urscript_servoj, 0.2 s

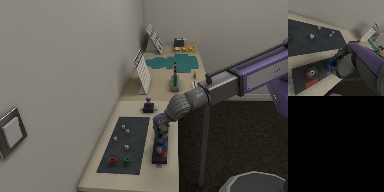R joints -35 77 105 -38 -72 87, 613 266 66, 0 0 -100, 75 -66 0, 25, tips 15 27 122, 24 68 123, 6 66 123, -8 32 78, -18 32 70. Torso joints 697. Base. Camera 423 1030 671, 28 -84 -46, -96 -29 -6
servoj([-0.6088, 1.3495, 0.105, -0.6657, -1.2481, 1.5149])
rq_move(187)
set_thumb([0.015, 0.027, 0.122])
set_index([0.024, 0.068, 0.123])
set_middle([0.006, 0.066, 0.123])
set_ring([-0.008, 0.032, 0.078])
set_little([-0.018, 0.032, 0.070])
set_torso([0.697])
set_base([0.000, 0.000, 0.0000])

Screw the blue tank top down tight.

rq_move(191)
set_index([0.024, 0.062, 0.123])
set_middle([0.006, 0.067, 0.123])
